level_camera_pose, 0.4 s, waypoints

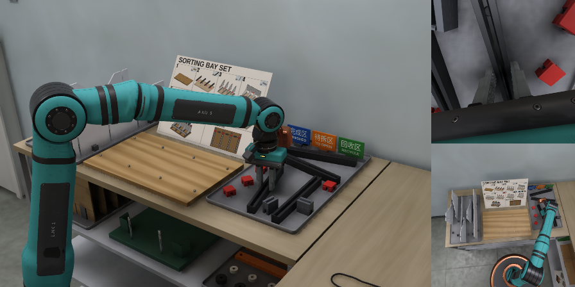R 108 796 1334, 0 100 0, -90 0 43, 24. Base. Camera 827, -2 44 90, 100 5 0
R527699583500600500410500543024 B500500500

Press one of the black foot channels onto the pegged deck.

R527696583500600500409500542000
